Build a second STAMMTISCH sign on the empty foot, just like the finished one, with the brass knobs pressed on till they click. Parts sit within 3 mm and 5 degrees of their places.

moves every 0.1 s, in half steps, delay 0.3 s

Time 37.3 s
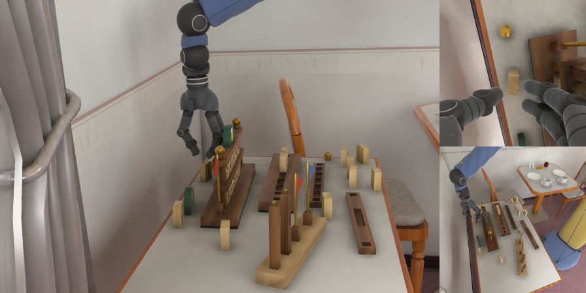C518 R483614607503600499591497458028t500474676i515525678m485525678e577477625

R506508500
R507522501
R506532503500502500500
R506534503
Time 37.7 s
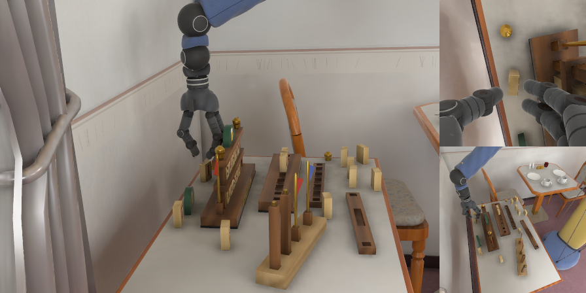C518 R483614607502600499591497459028t500474676i515525678m485525678e578477626

R504528501
R504520498
hold
R503498497
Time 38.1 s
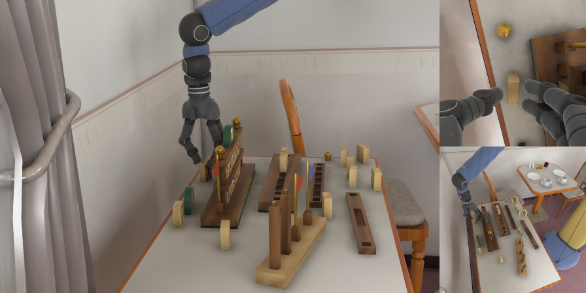C518 R484621608503600499591497458028t500474676i515525678m485525678e577481624

hold
hold
Rt500504500i500495500m500495500
Rt500505500m500494500
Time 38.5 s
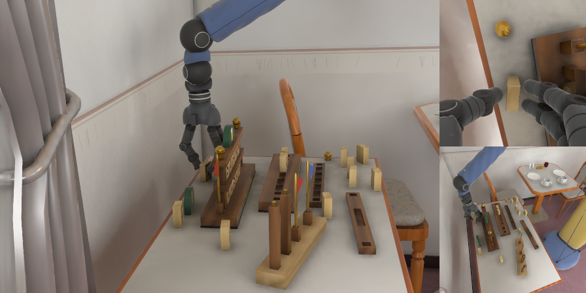C518 R484624608503600499591497458028t500474676i515525678m485525678e577483623

Ri500495500m500494500
Rt500505500i500494500m500494500
Rt500505500i500494500m500494500
Rt500499500i500494500m500494500
Rt500503498i500497498m500497498
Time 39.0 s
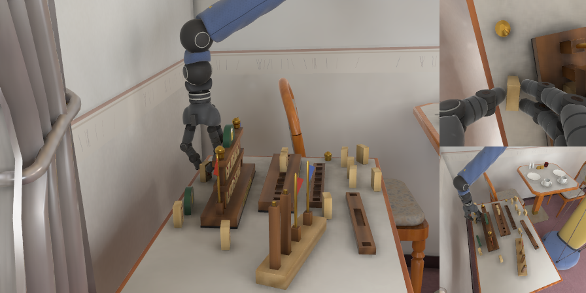C518 R484624608503600499591497458019t500479676i515520678m485520678e577483623

Rt500510496i500494497m500493497
Rt500517493i500491495m500491495
Rt500517494i500490496m500489496
R501492499i500489496m500488495
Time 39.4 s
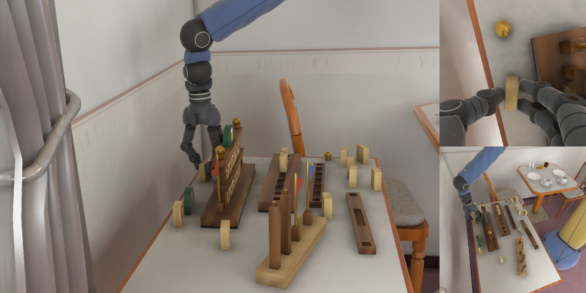C518 R484624608502600499591497458015t500478677i515516679m485516679e577483623

R503476500t500515494
R504454498
R504426498
R504404498
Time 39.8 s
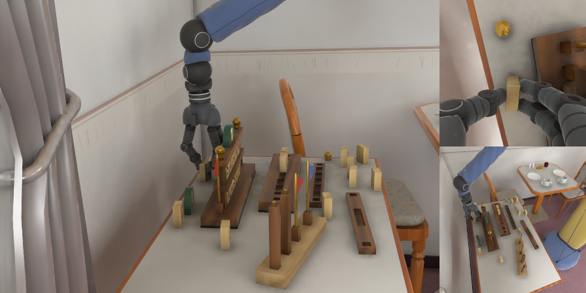C518 R484624608502600499591497458013t500482676i515517678m485516678e577483623

R504390498500500500500
R504388498e508442515
R507388495
R515390492
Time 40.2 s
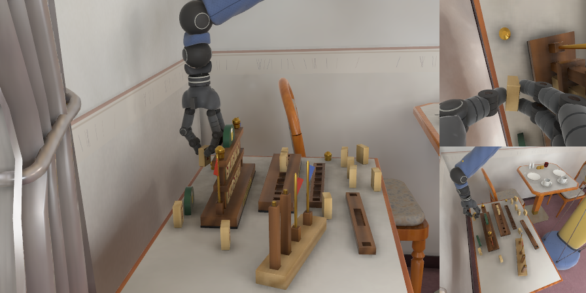C518 R484610608502600499591498458013t500482676i515517678m485516678e579475629

R535404483499496499500
R554422473500492500500
R575452463501492499500e528452531
R588480453500490497500
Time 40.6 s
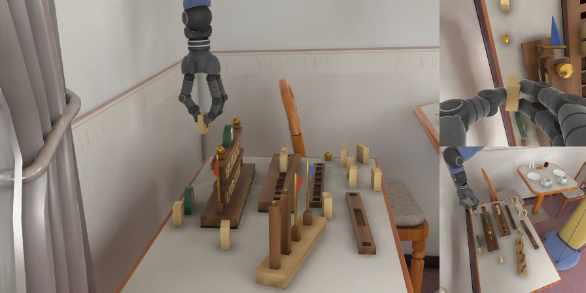C518 R485586607501600499591498458013t500482676i515517678m485516678e584462636

R594504450500488497500
R595524452500488497500
R593538452499488499500
R588546453499488499500e521522519
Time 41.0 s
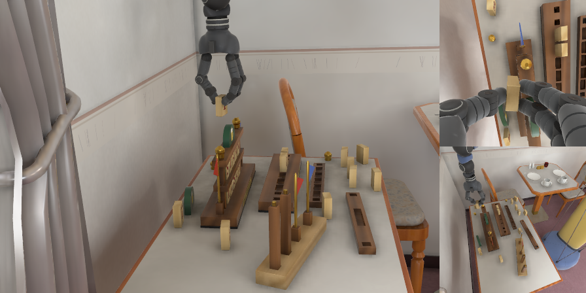C518 R500575600501600499593499464013t500482676i515517678m485516678e592452645

R581556455499488499500e512522514
R575568460499488499500e503530506
R562582467499490499500
R546588474499492499500
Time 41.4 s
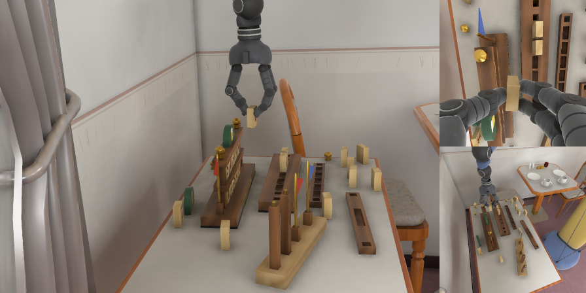C518 R520583590501600500596499472013t500482676i515517678m485516678e598456651

R530588484499494499500
R518576492
R508552497
R504532498
